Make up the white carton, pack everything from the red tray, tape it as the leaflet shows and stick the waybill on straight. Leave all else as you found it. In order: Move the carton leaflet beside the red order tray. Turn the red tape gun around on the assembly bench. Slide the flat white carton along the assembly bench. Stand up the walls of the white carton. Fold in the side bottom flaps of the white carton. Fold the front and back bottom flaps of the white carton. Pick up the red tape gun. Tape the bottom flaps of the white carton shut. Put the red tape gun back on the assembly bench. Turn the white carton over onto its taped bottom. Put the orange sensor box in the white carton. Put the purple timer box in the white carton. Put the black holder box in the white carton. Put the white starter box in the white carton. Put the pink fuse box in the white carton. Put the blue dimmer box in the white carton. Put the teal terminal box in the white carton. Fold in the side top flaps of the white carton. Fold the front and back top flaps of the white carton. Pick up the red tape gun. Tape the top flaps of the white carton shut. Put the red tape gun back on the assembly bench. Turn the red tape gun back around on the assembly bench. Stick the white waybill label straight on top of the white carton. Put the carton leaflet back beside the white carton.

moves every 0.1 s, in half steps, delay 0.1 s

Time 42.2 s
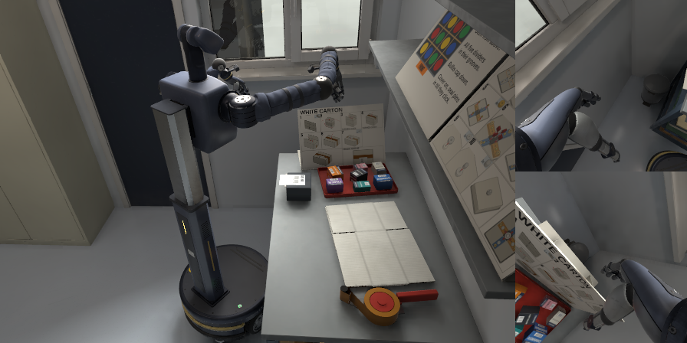C535 R585693666535581453493552585096t515489623i521603625m504606625r488606622l472602603e556651588 L464704724513592463441477423096t515512623i521394624m504394625r487393622l472396602e387706710

R495502364523498521500 L518390482445466501500e520406563
R495512368522496521500l500501500 L511402489447464505500e513408552
R494520372522496519500 L502416496452460512500e503412543
R494526374522496521500 L496428498458456517500e494416533
R494534372522496521500 L488442498465452522500e483420526
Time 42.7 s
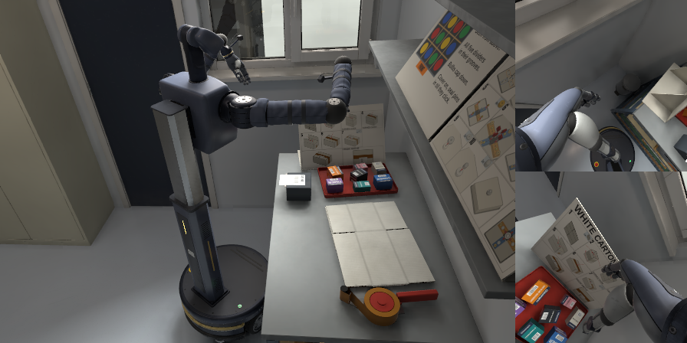C535 R583695632522594473483531594096t515488623i521606624m504607625r488607622l472604602e555657546 L468677719527568432469439427096t515512623i521394624m504394625r487393622l472396602e389682723

R494542372522496519500 L482456500471450524500e475424519
R494550376522498519500 L475474503476448527500e462424513
R495554382522498519500 L471490508484448530500e461432507
R496560389520496519500 L464510514492446531500e453438502
R497560399518498516500 L462524515498444530500e450446496
